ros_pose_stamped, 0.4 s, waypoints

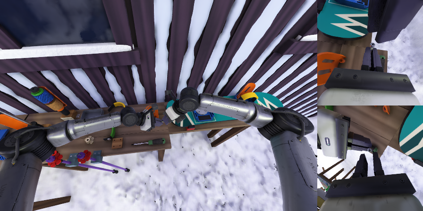R 477 -79 178, 0 42 -91, 50 -78 -36, 17. L 486 -38 129, 0 -81 -59, -100 0 -1, 3. Base. Head -6 55. Camera 232 -8 661, 57 -6 -82, -11 -99 0
right_pose: {position: {x: 0.4765, y: -0.0794, z: 0.1780}, orientation: {x: -0.943, y: -0.254, z: -0.058, w: 0.209}}
right_gripper: {position: 0.0175}
left_pose: {position: {x: 0.4863, y: -0.0383, z: 0.1289}, orientation: {x: 0.629, y: -0.631, z: 0.323, w: 0.320}}
left_gripper: {position: 0.0032}
base: {forward: 0.0000, left: 0.0000, turn_left: 0.000}
head: {pan: -0.107, tilt: 0.960}

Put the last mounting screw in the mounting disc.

right_pose: {position: {x: 0.4783, y: -0.0688, z: 0.1541}, orientation: {x: -0.943, y: -0.254, z: -0.058, w: 0.209}}
right_gripper: {position: 0.0225}
left_gripper: {position: 0.0004}
